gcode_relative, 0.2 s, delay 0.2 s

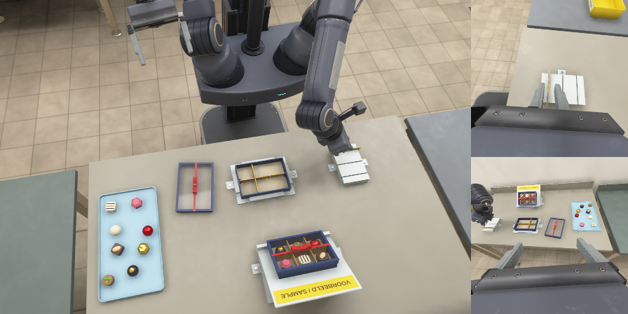R 233 -313 270, 81 11 -58, 12 -99 -3, 110. L 480 141 78, 3 64 -77, 100 -5 0, 20. Camera 827 -290 851, -43 12 -89, 22 97 3

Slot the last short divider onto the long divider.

G4 P0
